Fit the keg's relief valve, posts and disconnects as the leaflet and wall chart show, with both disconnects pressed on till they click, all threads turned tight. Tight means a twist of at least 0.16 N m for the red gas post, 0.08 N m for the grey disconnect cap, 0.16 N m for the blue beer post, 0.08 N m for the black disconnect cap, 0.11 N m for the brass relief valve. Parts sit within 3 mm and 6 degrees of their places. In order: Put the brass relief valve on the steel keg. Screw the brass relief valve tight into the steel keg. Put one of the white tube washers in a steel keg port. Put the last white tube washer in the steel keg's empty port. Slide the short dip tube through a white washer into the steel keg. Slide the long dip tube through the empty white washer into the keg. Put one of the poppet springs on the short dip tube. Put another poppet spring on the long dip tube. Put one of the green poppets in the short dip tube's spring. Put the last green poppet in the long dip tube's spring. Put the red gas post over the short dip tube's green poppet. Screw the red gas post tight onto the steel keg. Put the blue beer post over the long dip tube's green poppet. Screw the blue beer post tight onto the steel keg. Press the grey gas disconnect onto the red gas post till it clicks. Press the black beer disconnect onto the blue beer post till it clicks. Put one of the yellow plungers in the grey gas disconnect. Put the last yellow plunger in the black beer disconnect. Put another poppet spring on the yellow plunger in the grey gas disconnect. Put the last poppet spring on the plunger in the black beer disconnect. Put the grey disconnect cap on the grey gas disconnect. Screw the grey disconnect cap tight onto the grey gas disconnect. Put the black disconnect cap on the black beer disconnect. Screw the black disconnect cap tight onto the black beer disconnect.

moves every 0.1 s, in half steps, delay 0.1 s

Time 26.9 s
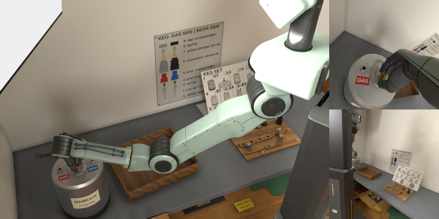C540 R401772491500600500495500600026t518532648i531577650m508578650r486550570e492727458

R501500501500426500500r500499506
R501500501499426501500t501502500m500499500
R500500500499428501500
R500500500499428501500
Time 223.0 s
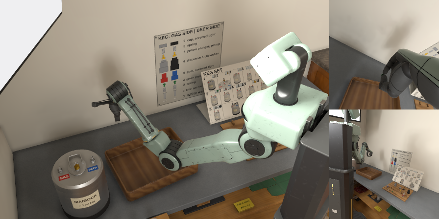C540 R433764553501600500484500599000t522543629i525566631m508554578r487551569e497764493

R425486428
R429492423
R435496420
R436496416500502500500
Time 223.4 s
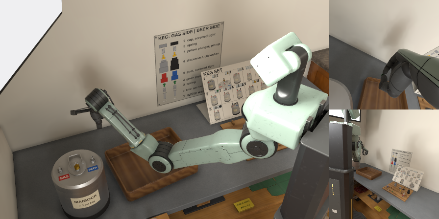C540 R417762536500600500485500599000t522543629i525566631m508554578r487551569e488758483

R439498415
R440498414
R440500414
R440500414500502503500
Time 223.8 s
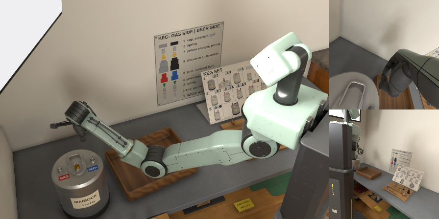C540 R404762519501600500486500599000t522543629i525566631m508554578r487551569e482753475

R443498414
R443498414
R448500423
R457504437
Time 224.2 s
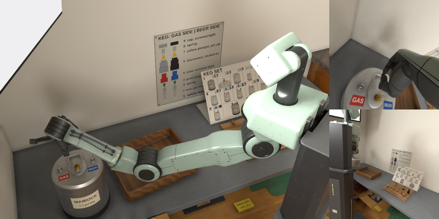C540 R391762500500600500487500599000t522543629i525566631m508554578r487551569e476743463

R475514464
R491522489
R499516501
hold
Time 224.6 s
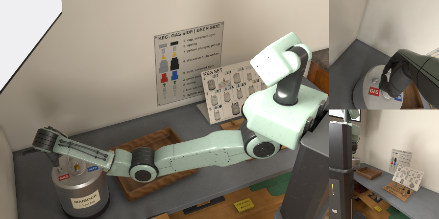C540 R385765491500600500487500599000t522543629i525566631m508554578r487551569e474738458

hold
R501500499500502500500
hold
hold
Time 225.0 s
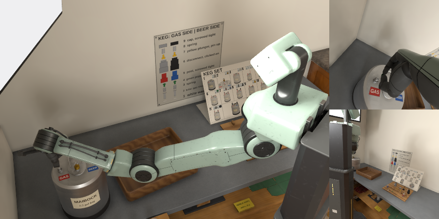C540 R385765491500600500488500599000t522543629i525566631m508554578r487551569e474738458

hold
R500516500
R501532499
R501532499
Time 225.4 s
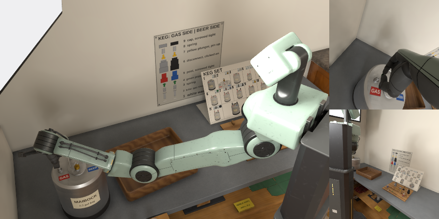C540 R385768491500600500488500599000t522543629i525566631m508554578r487551569e474739458

R500520500
R500514500
R501514501
hold
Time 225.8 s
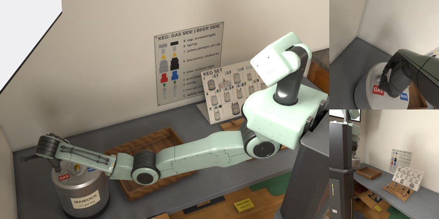C540 R385773491500600500488500599000t522543629i525566631m508554578r487551569e475742458

hold
R500500500
hold
hold
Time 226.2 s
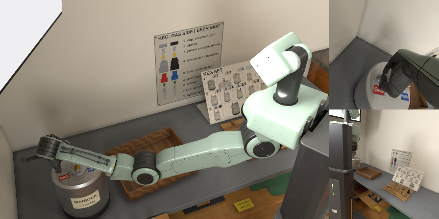C540 R385773491500600500488500599000t522543629i525566631m508554578r487551569e475742458

Rt500502499i500498499
Rt501500500i500499500
Rt500499500i500501500
hold
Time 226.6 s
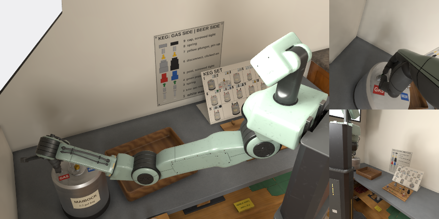C540 R385773491500600500488500599000t522542629i525566631m508554578r487551569e475742458

Rt500498500i500502500
Rt500496500i499506500m500500502r500499505
Ri499506500m500499508r500499506
Rt500499500m500499509r500499507
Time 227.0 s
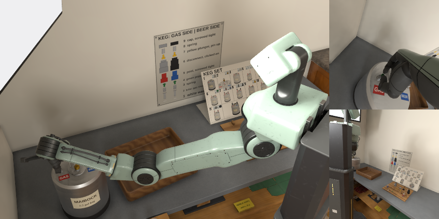C540 R385773491500600500488500599005t522539629i524572631m508553581r487550573e475742458

Rm500499507r500499506
hold
Rm500500503
Rr500500501
hold
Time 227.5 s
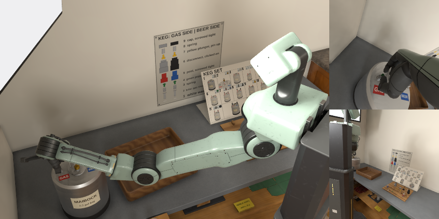C540 R385773491500600500488500599005t522539629i524573631m508552589r487549579e475742458

hold
R508484515
R516470533
R530478562
R543494587499502499500
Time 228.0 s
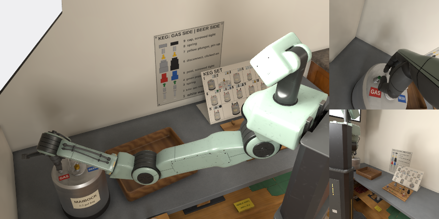C540 R387770494499600500488500599005t522539629i524573631m508552590r487549579e476743460

R548502597
R548500597
R548500597501502499500
R548500597
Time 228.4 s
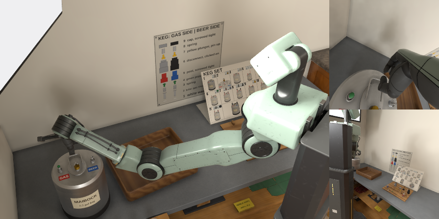C540 R397769515500600499488501599005t522539629i524573631m508552590r487549579e480750472

R549500595
R550500596
R556502593500502500500
R560504589
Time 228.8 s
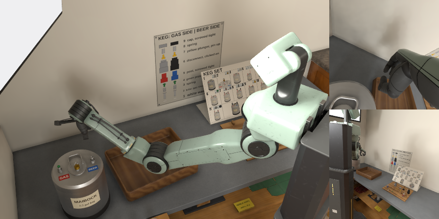C540 R408769536500600500489500599005t522539629i524573631m508552590r487549579e486755483

R567508581
R572510575501502499500
R579514571
R583514566500502500500
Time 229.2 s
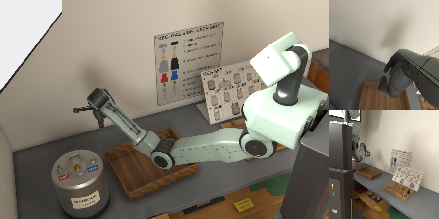C540 R422771555500600500490500600005t522539629i524573631m508552590r487549579e494761493

R588516558
R591520552500502500500
R593522549
R596520546501502499500
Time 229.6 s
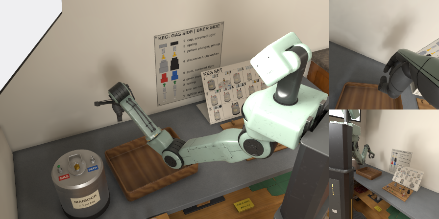C540 R442775568500600500491500600005t522539629i524573631m508552590r487549579e505770500

R594520545
R594522545500502500500
R593522546
R593520546
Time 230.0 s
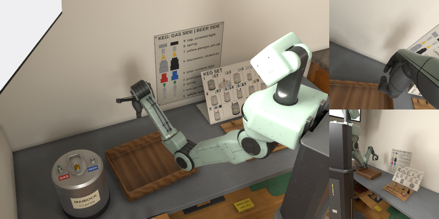C540 R463779578499600500493500600005t522539629i524573631m508552590r487549579e518778504

R596520546500502497500
R596520546
R594522545500502500500
R594522545
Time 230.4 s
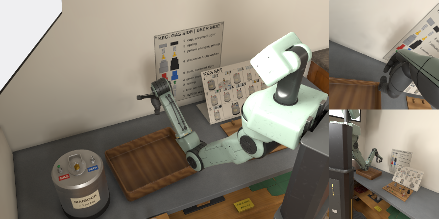C540 R487784590500600500493500600005t522539629i524573631m508552590r487549579e534784508

R596522543500502500500
R596520540
R598522534501502499500
R601522526
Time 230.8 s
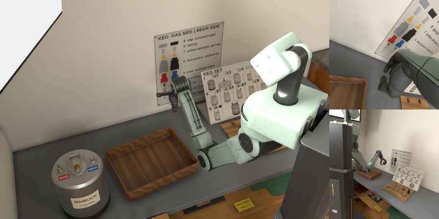C540 R506789598500600500494500600005t522539629i524573631m508552590r487549579e543786510

R603522517500502500500
R604522507
R603524496
R603524487501502499500
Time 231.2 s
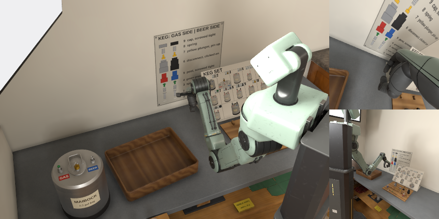C540 R532795602500600500495500600005t522539629i524573631m508552590r487549579e557791507

R602524479
R600524472499502499500
R599524468
R599524465500502500500
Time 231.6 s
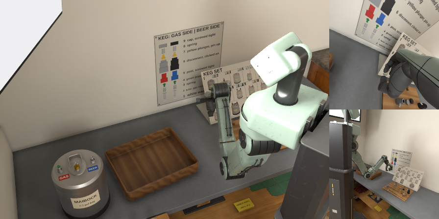C540 R552799598500600500496500600005t522539629i524573631m508552590r487549579e565795501

R597522464
R597522464499502499500
R599524465
R599524465499502499500
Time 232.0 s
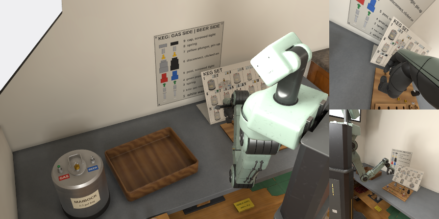C540 R574804590500600500497500600005t522539629i524573631m508552590r487549579e573799492

R599522465
R599524465
R599524465500502500500
R599524465
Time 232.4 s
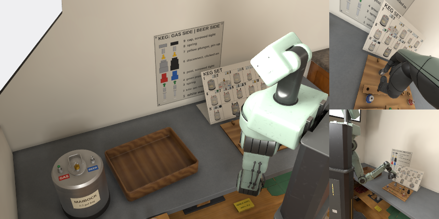C540 R596810582500600500498500600005t522539629i524573631m508552590r487549579e580801485

R597522466500502497500
R595524467
R578534470499502499500
R557544479
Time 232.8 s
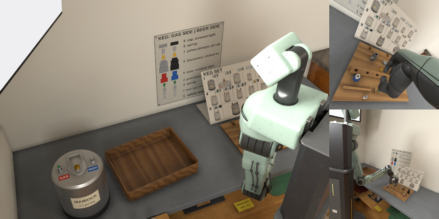C540 R621816574500600500499500600005t522539629i524573631m508552590r487549579e586802480

R531542490
R508532497
R497516500
hold
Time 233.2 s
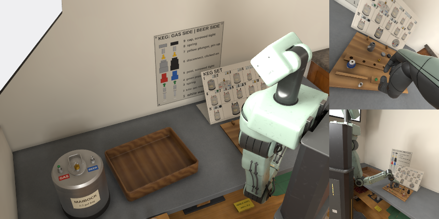C540 R626824572500600500500500600005t522539629i524573631m508552590r487549579e586802478

R500500500
hold
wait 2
R500518500
R501538499
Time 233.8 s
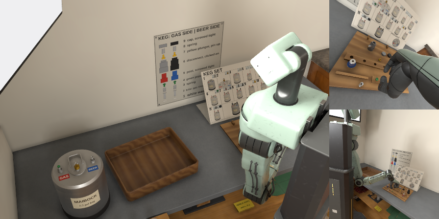C540 R626825572500600500500500600005t522539629i524573631m508552590r487549579e585803477

R501542499
R499538499
R499530499
R500520500
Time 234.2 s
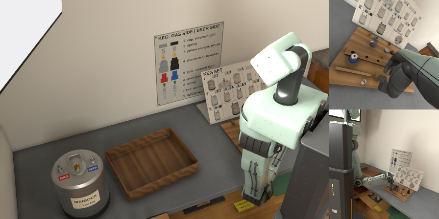C540 R626833572500600500500500600005t522539629i524573631m508552590r487549579e584803475

hold
hold
R500500500t500502500i500498500
Rt500505500i501494500
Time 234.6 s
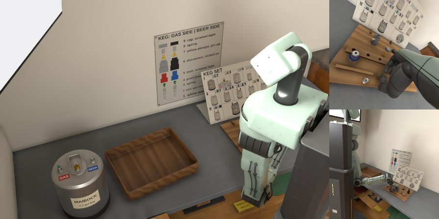C540 R626836572500600500500500600004t522540629i524573631m508552590r487549579e584803475

hold
Rt500504500i501494500
Rt500503500i501494500
Rt500499499i500499499
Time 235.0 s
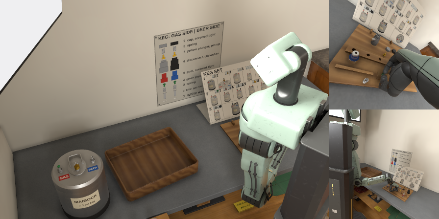C540 R626836572500600500500500600000t522544630i525567632m508552590r487549579e584803475

Rt500502497i500497497m500500498r500500499
Rt500503497m500499496r500500496
Rt501504498i501496498
Rm500500496r500500496
